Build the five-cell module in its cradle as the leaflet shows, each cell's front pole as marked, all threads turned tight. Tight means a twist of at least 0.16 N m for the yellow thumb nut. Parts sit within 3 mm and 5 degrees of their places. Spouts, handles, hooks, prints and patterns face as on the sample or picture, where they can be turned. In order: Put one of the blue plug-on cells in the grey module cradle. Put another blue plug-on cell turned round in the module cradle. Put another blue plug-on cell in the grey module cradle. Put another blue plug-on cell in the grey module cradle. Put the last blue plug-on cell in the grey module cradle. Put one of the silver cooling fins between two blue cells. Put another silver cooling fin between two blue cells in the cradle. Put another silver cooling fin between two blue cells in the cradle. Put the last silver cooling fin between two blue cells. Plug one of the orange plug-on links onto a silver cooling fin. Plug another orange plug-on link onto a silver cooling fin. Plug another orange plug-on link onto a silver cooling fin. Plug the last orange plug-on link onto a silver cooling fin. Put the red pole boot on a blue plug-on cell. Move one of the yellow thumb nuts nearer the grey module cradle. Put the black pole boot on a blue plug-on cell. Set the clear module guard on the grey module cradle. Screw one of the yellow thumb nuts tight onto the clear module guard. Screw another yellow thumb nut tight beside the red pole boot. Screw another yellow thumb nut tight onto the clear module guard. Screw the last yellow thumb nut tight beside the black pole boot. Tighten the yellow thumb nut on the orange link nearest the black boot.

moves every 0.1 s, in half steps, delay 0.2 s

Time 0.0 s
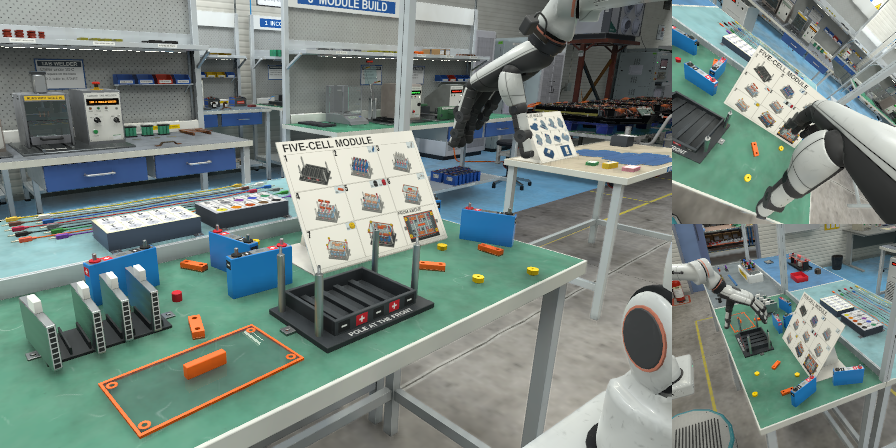C517 R576534493500600500442500581136t521485675i530648677m506649678r482650673l460647646e603482366

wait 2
Ri501500500m501500500r500485502l500497502
Ri503500500m502500500r501441491l502469509
Rm503500500r502416458l509424494
Ri503501500r503428424l511413455
Rr501466433l506444432
Rr501494464l502483451
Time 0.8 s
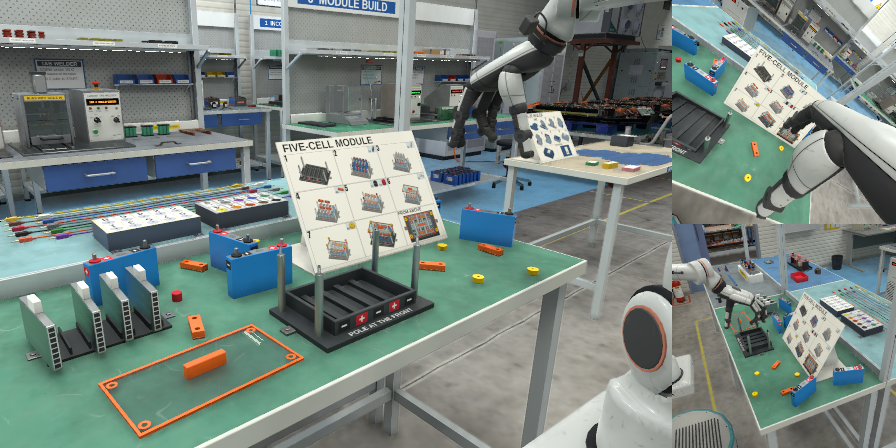C517 R576534493500600500442500581136t521485675i533648677m508649678r484574648l466590651e603482366

Rl501501480
Rr501500497l500502494
R500494500r501500498l501502495
R500480500e500482500
R500464498l501500498e500464500
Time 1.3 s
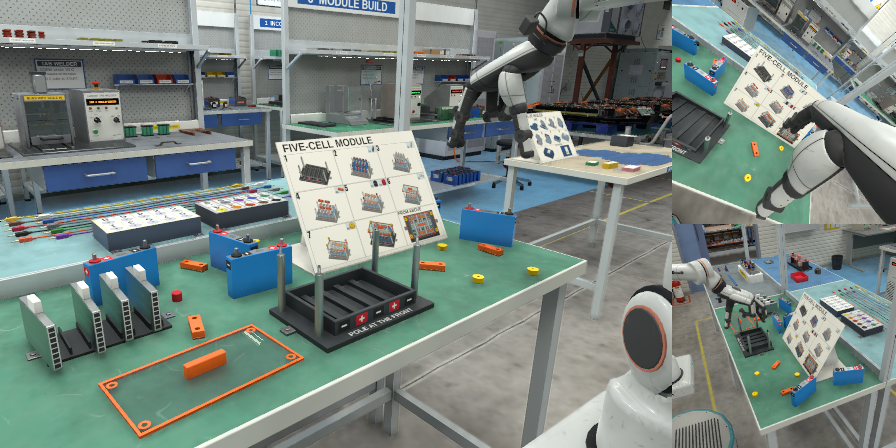C517 R576533493500600500442500581136t521484675i534648677m509649678r486557594l469555587e603482366

R502452498e500456500
R502450500e500458500
R500454500e500460502
R500460500e500460500
R500464500e500460498
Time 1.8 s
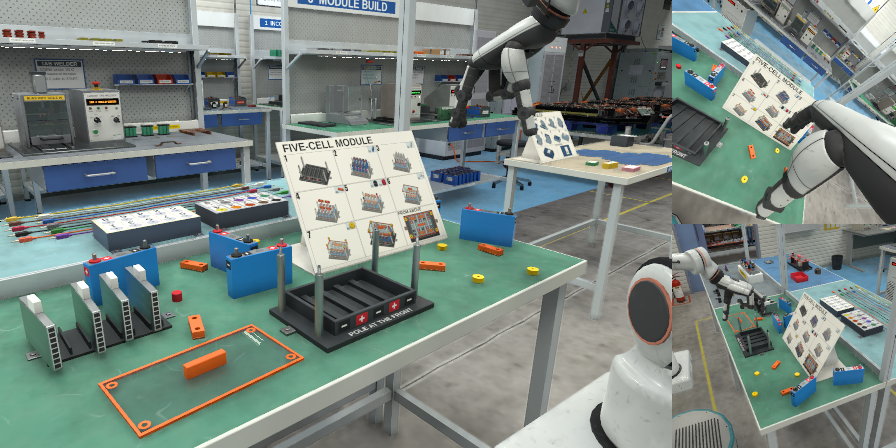C517 R576522493500600500442500581136t521484675i534648677m509649678r486557593l470555585e603474366

R502476500e500464498
hold
R500500498
hold
hold
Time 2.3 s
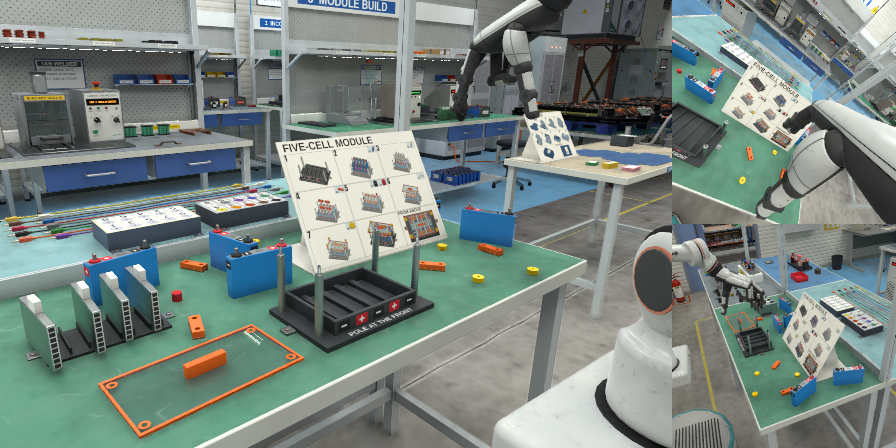C517 R576516493500600499442500581136t521484675i534648677m509649678r486557593l470555585e603465366

hold
B501498500
B505492500
B512481500
B520469499
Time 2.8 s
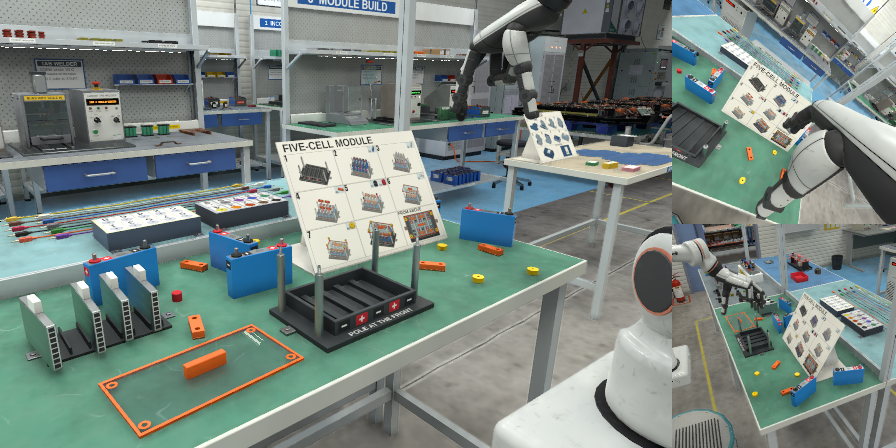C517 R576516493500600500442500581136t521484675i534648677m509649678r486557593l470555585e603465367

B526460499
B530454499
B532450499
B533448499
B532449499
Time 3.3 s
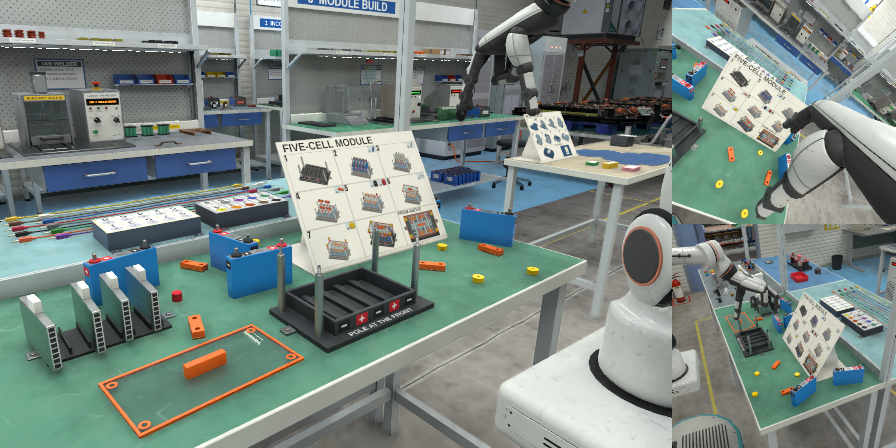C517 R585516515500600500442500582136t521484675i534648677m509649678r486557593l470555585e611465386

B530454499
B525461499
B519470499
B513480500
B507490500
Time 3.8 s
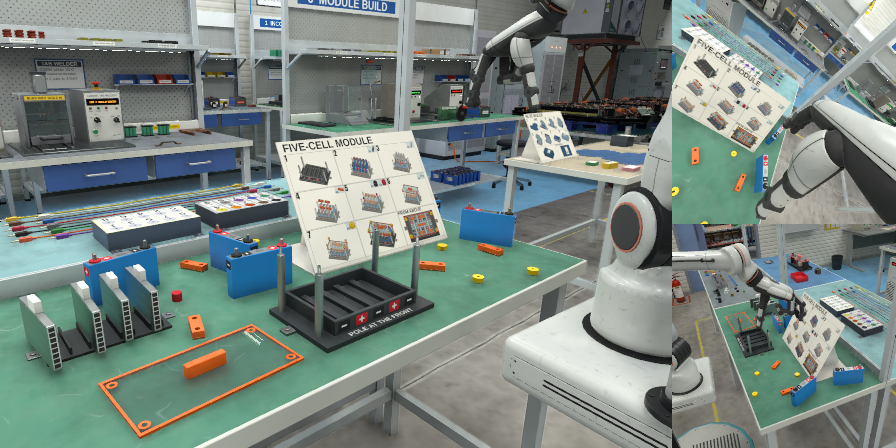C517 R597516544500600499442500582136t521484675i534648677m509649678r486557593l470555585e622465415

hold
hold
hold
hold
R499482504500504500500t500502501i500498501m500498500
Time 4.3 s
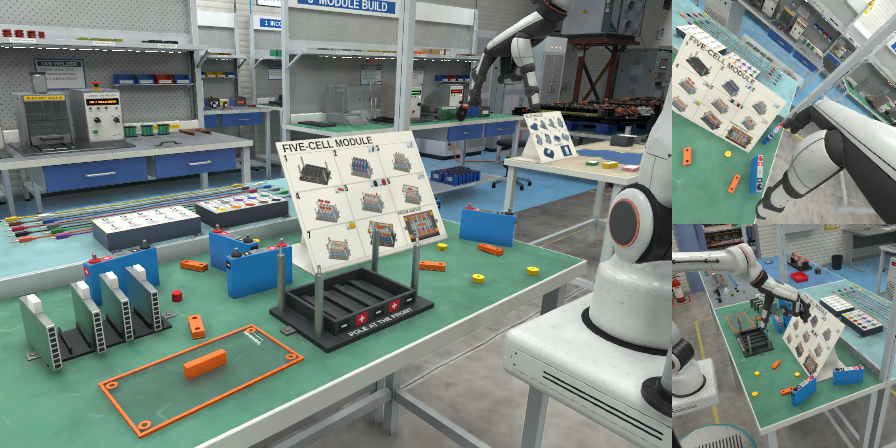C517 R598516547500600500443500582136t521484675i534648677m509649678r486557593l470555585e625465421

R496466511498510500500t500507502i500492501m500493500
R489478525494520501500t500512502i500488501m500488500
R482502541492530502500t500513501i500489500m500488500
R478514550492536502500i500490499m500488500
R480516547492538502500i500490500m500488500
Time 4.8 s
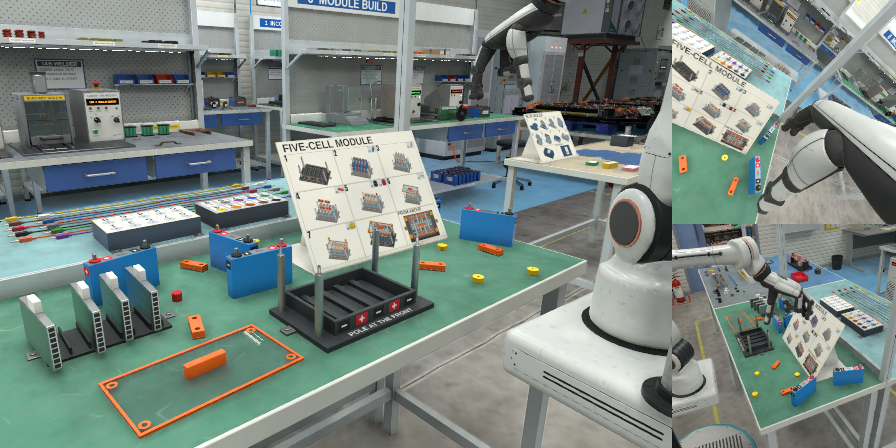C517 R597512551499600496452503588125t521492677i534637679m509640678r486557593l470555585e625465424

R481516545495538503500i500489500m500488500
R482516547495536503500t500502498i500488500m500488500
R482516547495536503500t500508499i500489500m500488500
R482516547495536503500t500510500i500489500m500488500
R481514545495536505500t500511500i500488500m500488500
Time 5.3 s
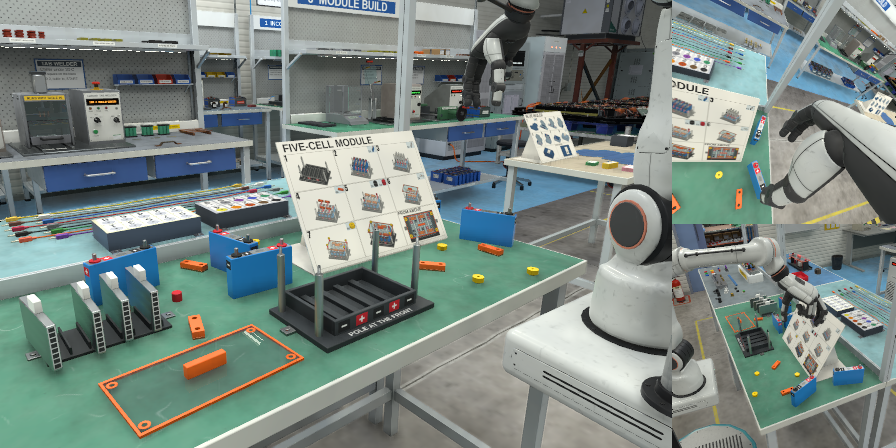C517 R591517564494599489486510598097t521502677i534620678m509621678r486557593l470555585e623465437

R481514545495538505500t500511500i500488500m500488500
R483516543495538505500t500511500i500488500m500488500
R483516543495536507500t500511500i500494500m500495500
R483516543497536507500t500511500i500496500m500495500
R483516543497536507500t500511500
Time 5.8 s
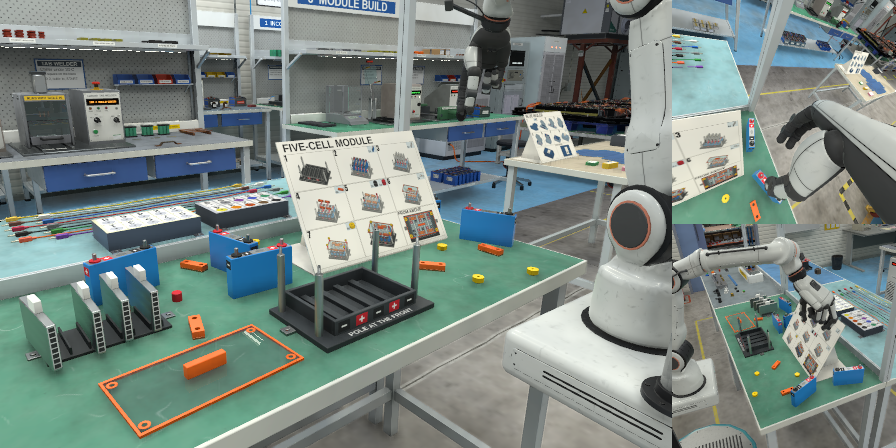C517 R585521577485598487521516596062t521519677i534602678m509602678r486557593l470555585e619468451

R482514541497536507500t500500499m500499500
R485514542497536507500t500509499i499494499m500495499r500501499l500500499
R485516542497536507500t500502500i500499500m501500500r500500501l501500500
R482516541498536509500t500504500r500500501l500500501
R482516541498536509500t500502500i500501500m500501500r500500501l500500501
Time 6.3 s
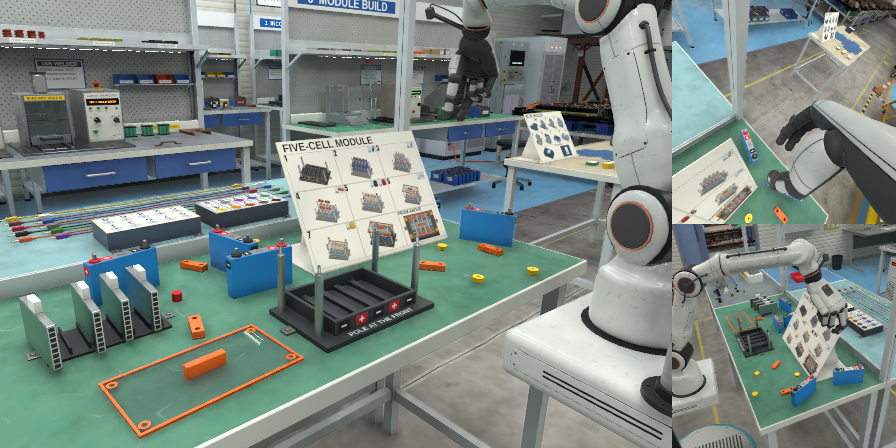C517 R579526590473596491554523581043t522532676i533596678m509597678r486557593l470555584e612475469

R482516541500536508500t500502500i500501500m500501500
R484520538500534508500i500501500
R482526539500536508500
R482544539502536508500
R482562539502534508500
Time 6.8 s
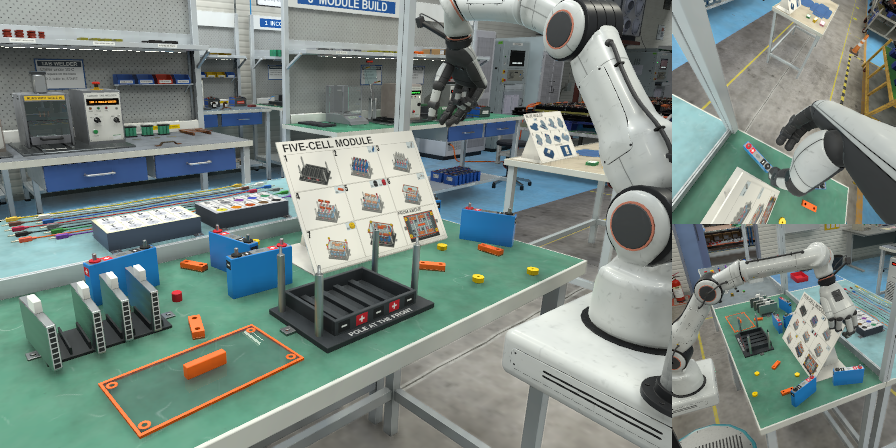C517 R573532602464593501577529557044t522533676i533599678m509599678r486557594l470555585e606485483

R486582532502530508500
R489596525501524506500
R493606514501516504500
R495606507502508502500
R498600502502504502500
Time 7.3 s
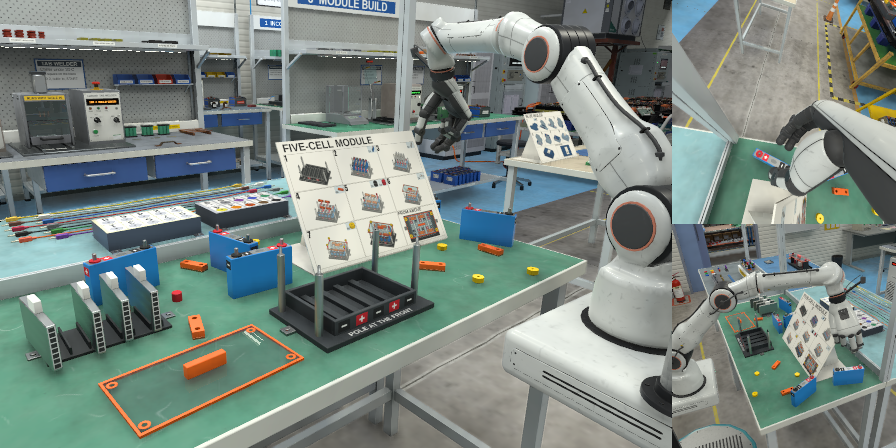C517 R569553611460591511587533537044t522534676i533599678m509599678r486557594l470555585e602492490

R500592498
R502568498
R502540498
R503516497
hold
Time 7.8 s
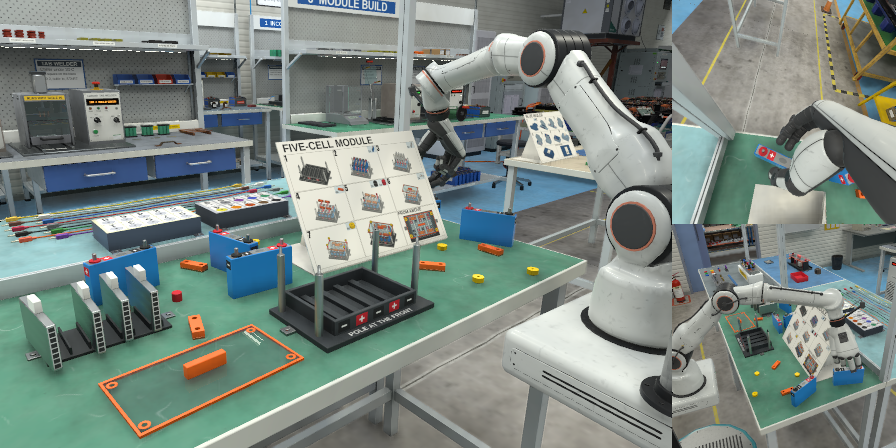C517 R568577612460591512587534535044t522534676i533599678m509599678r486557594l470555585e601494491

hold
hold
R500498498
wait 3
R501496496
hold
R501496496
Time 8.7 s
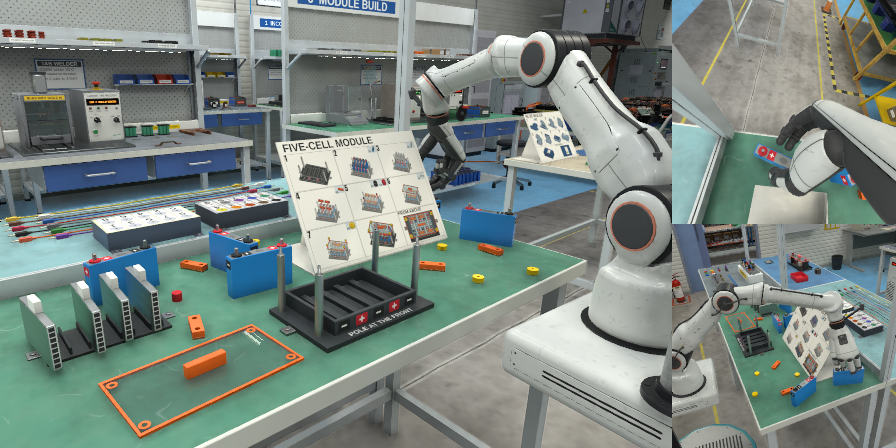C517 R568578612460591512588534535044t522534676i533599678m509599678r486557594l470555585e601494491

hold
hold
hold
R504512489498500498500
R508526482
R507538484498500500500
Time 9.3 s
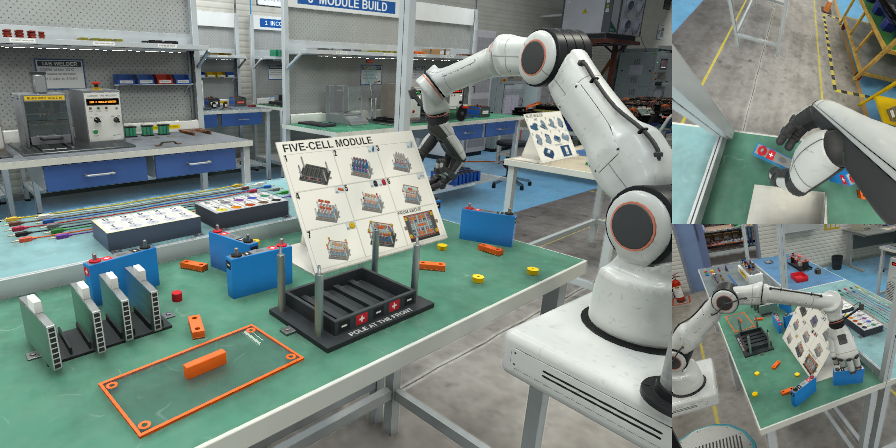C517 R569578612460591512588534535044t522534676i533599678m509599678r486557594l470555585e601494491

R505542493
R502542498
R502532498t500502500i500497500m500497500
R502518498t500504500i500495500m500495500
R502512498i500495500
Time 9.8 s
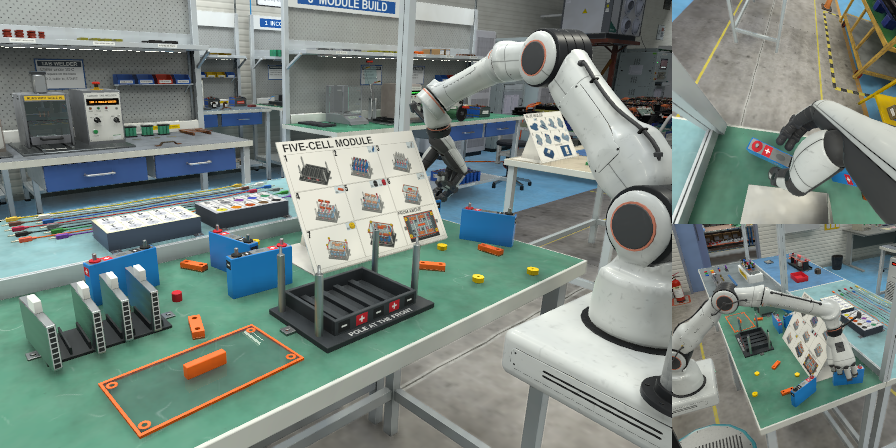C517 R570588609460591511588534534044t522534676i533599678m509599678r486557594l470555585e602494491

Rt499504500i500495500m500495500
Rt499503500i500495500m500495500
Rt500503500i500495500m500495500
Rt500504500i500495500m500495500
Rt500504500i500495500m500495500
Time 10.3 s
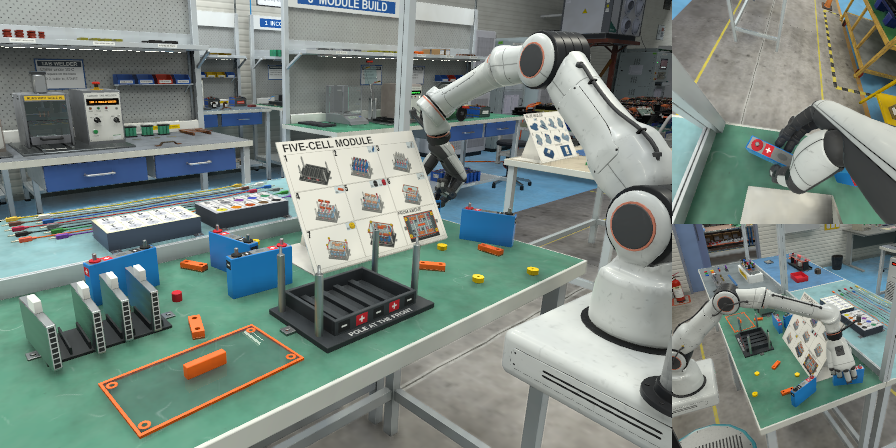C517 R570591609460591511588534534032t521539676i534592678m509592678r486557594l470555585e601495492

Rt500500501i500495500m499500500
Rt500499500i500497500m500501500
R500500498t501516496i499493498m499492497r500500498l501500498
Rt503532490i498487495m499484494r500500496l501500496
Rt505543483i497481492m499480491r500500496
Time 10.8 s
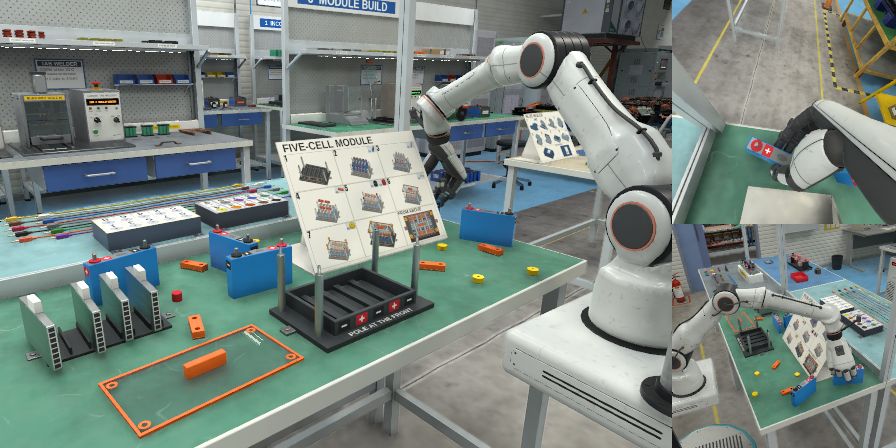C517 R570591609460591511588534534027t521539677i534586679m509589678r486557594l470555585e601495492

R502496498r500500496l501501496
R505480495498502500500i496479492m499480491r500500496l501501496
R510460490498504500500t504538485r500500496
R528436479498510500500i496477491m499478489r499501496l500501497
R546418465494518499500r499501496l500501497
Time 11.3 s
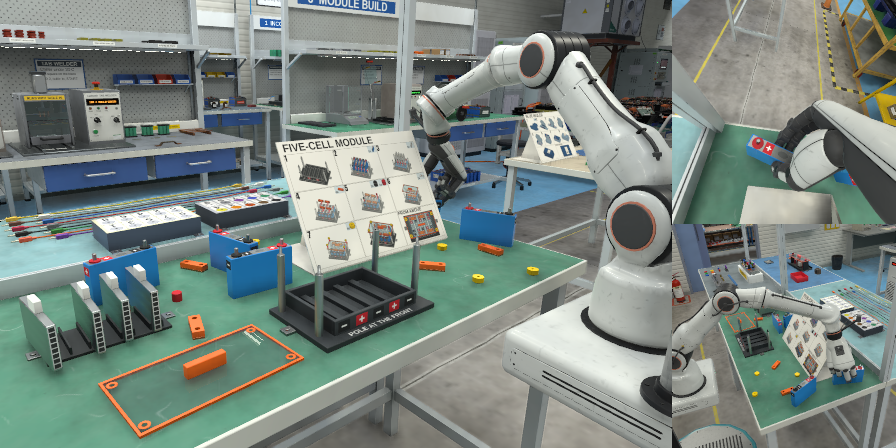C517 R570591609461591510588534533020t522546675i534586678m509588678r486557588l470556580e601494492

R556414457490522500500
R553418452490522502500r500501496l500501497
R535426435490524500500
R515432419491526498500
R501440410491526498500r500502498l500501498
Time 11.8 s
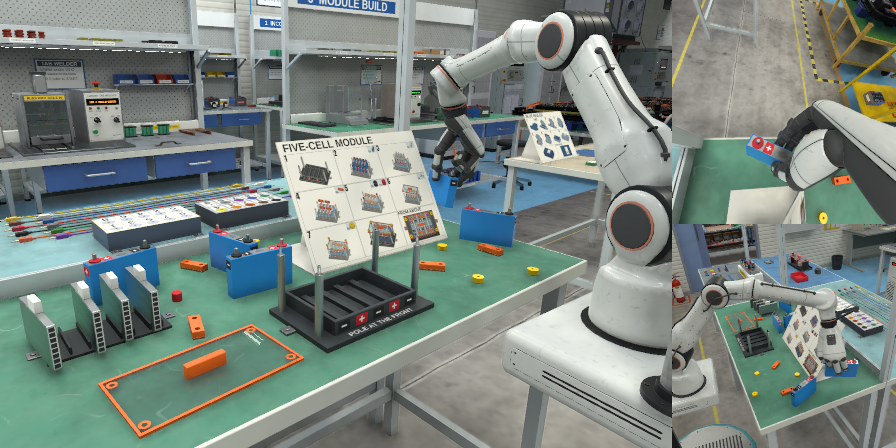C517 R581572600462592512592536517020t522546675i534586678m510588678r486558583l470558575e607485484

R499442404490528500500
R498444404490526500500
R498444406490524500500r499502499
R486452409490518500500
R472462410492510500500
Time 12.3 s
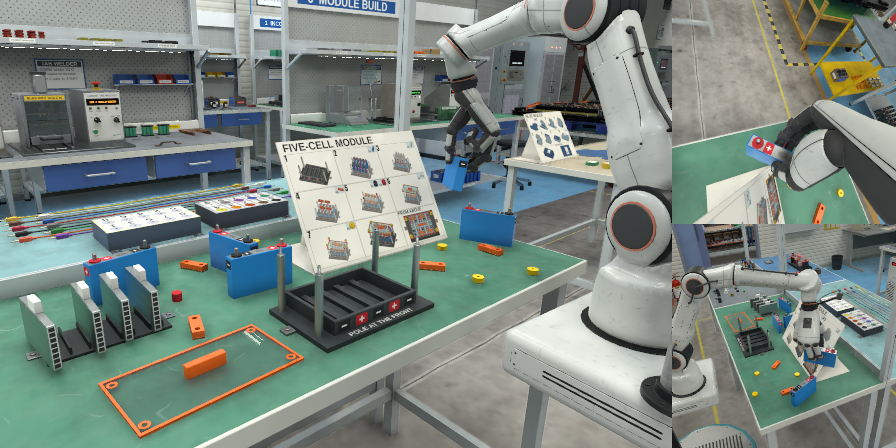C517 R584556576466593515593536490020t522546675i534586678m510588678r486560580l469559572e610475468

R450480419496494499500
R432492425498480500500
R423500429498474500500
R423500431500472500500
R425500428500472500500
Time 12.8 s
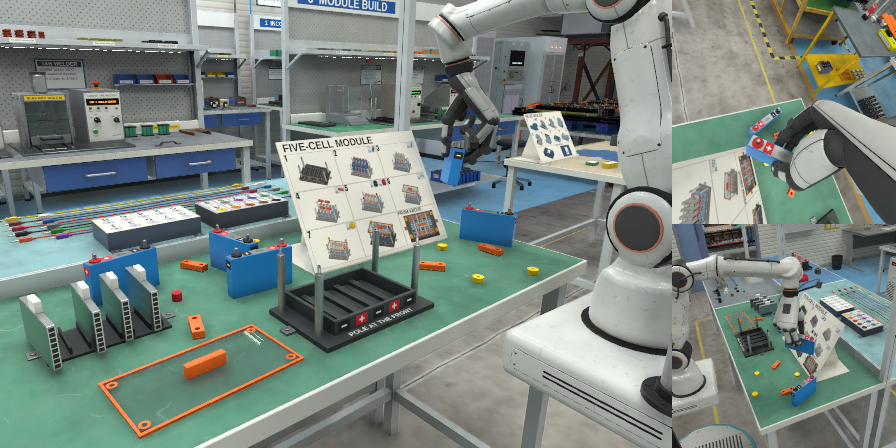C517 R573549553466593512593535487020t522546675i535586678m510588678r486561579l469559572e612469453

R425498428500474502500
R423498429500474502500t503536486m498477489
R425500430500474502500
R423500431500472502500
R423500431500472502500
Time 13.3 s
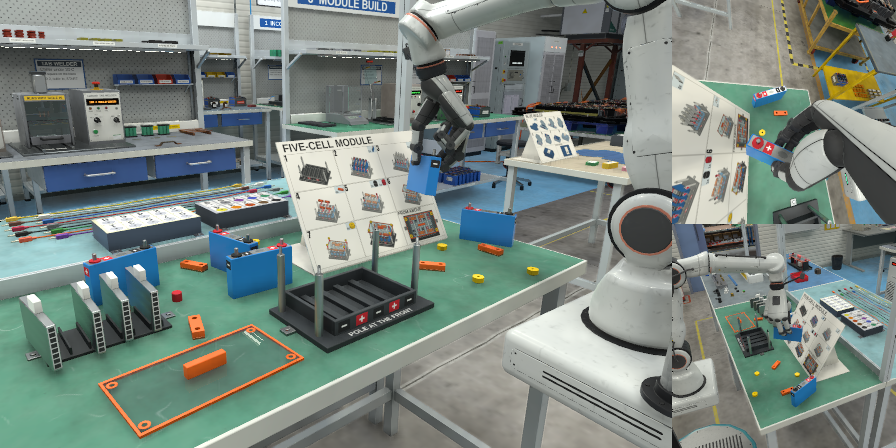C517 R552550533465593505593535511020t522546675i534586678m510588678r486561579l469559572e611467444

R425498430500474502500
R425498428501474504500
R425498430501472504500
R425502430500474502500
R435512428502478500500
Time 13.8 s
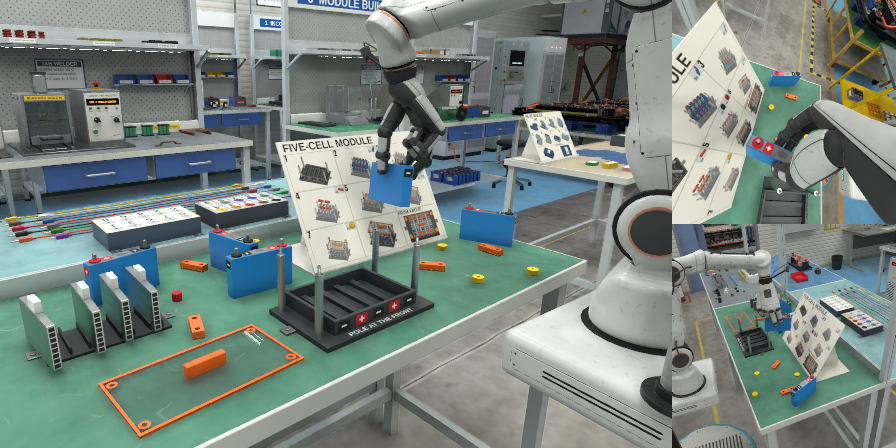C517 R530551514464593497587534535020t522546675i535586678m510588679r486561579l469559572e610466440

R448526423502482498500
R466540419505488495500
R478552419507494494500
R482556416507496492500
R484556418507496492500
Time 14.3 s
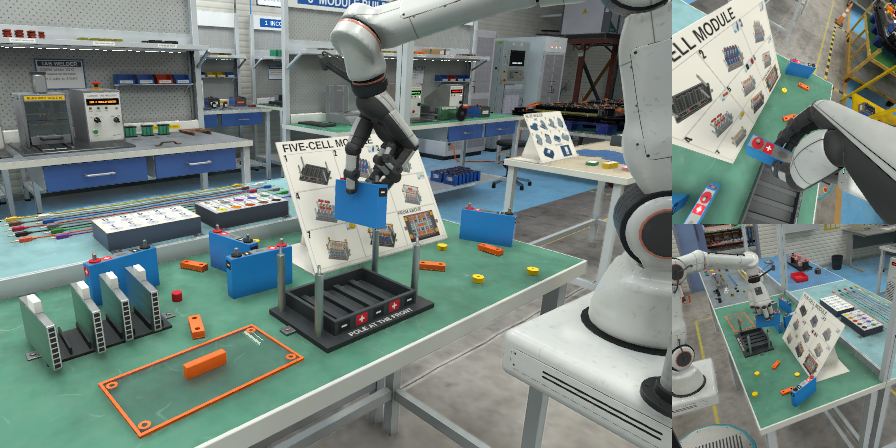C517 R514558492469595494580530552020t522546675i535586678m510588679r486561579l469559572e605467437

R485554421507496492500
R487548431507498492500
R491534451503498495500
R495520468501498496500
R499504486
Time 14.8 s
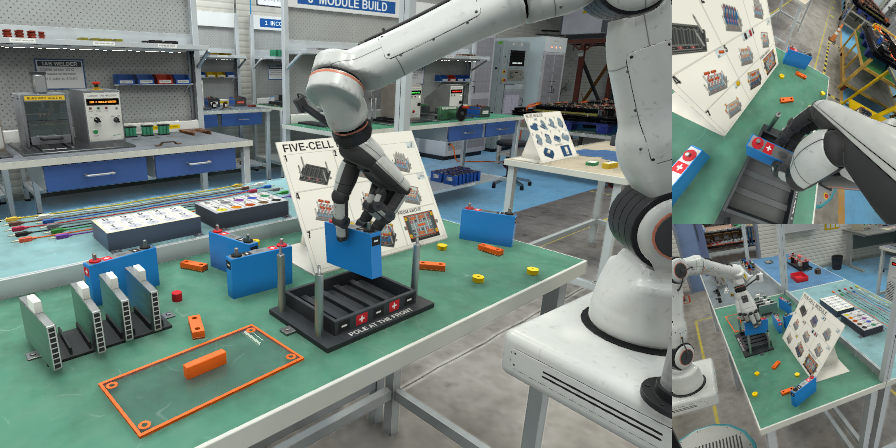C517 R509574471476597502581519556020t522546675i535586678m510588679r486561579l469559572e596469433

R501498496
hold
hold
hold
Rt504536487m497476488
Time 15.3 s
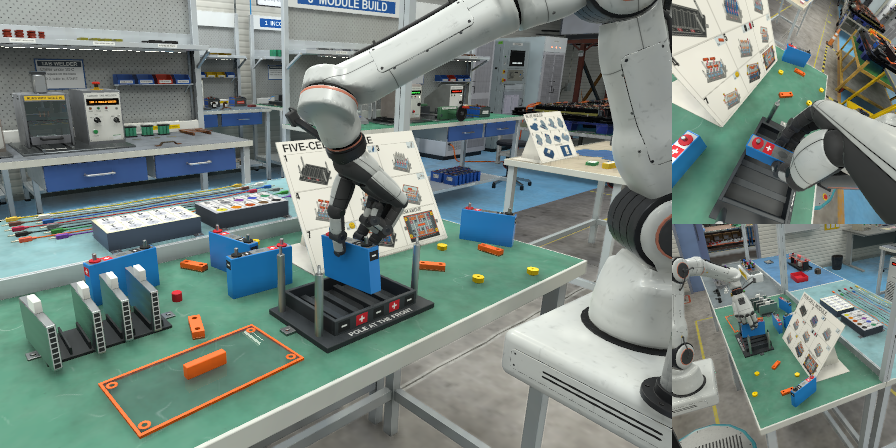C517 R509578466478598502580516557020t522546675i535586678m510588679r486561579l469559572e594470432

hold
R505494503
hold
hold
R502496500
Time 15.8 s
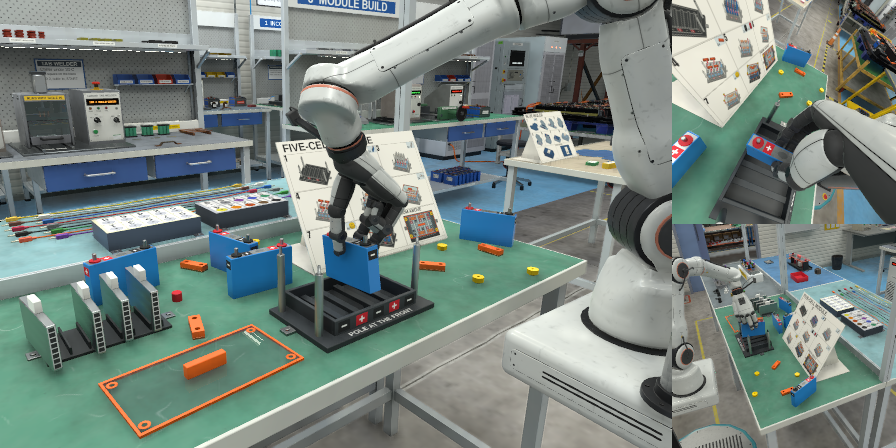C517 R509577467478598502580517557020t522545676i534586678m508587678r486561579l469559572e594470432

hold
R502496500500500502500
R503498497497496507500
R505500497496492509500
R506504499
R504510499498498502500
R499516504
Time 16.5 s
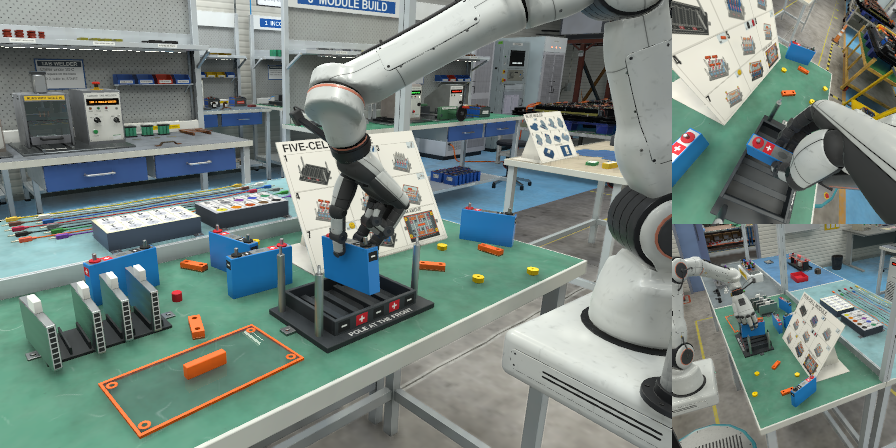C517 R509578466474597500578521559020t522545676i534586678m508587678r486561579l469559572e597469432

R498514509
R501514504502498502500t502536486i496477491m500478488
R505514497505498505500
R508516492508500507500
R508518492508500507500
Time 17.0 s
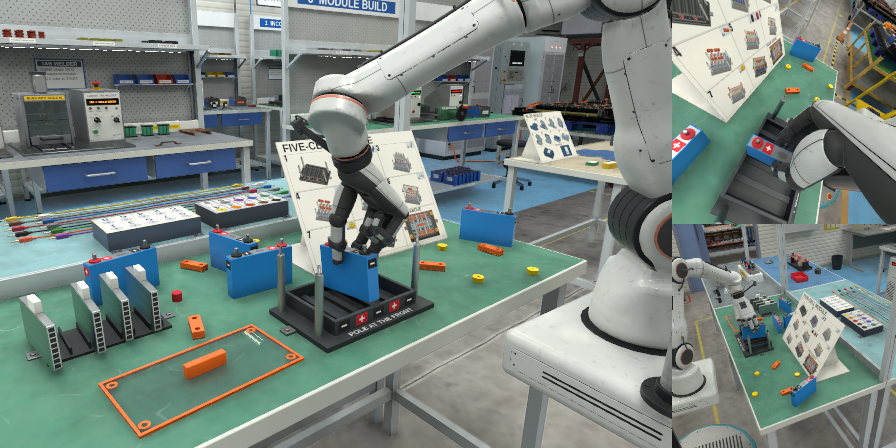C517 R508583467474596499577521560020t522545676i534586678m508587678r486561579l469559572e595470433

R507516494507500505500
R505514497505500505500
R504508499
hold
hold
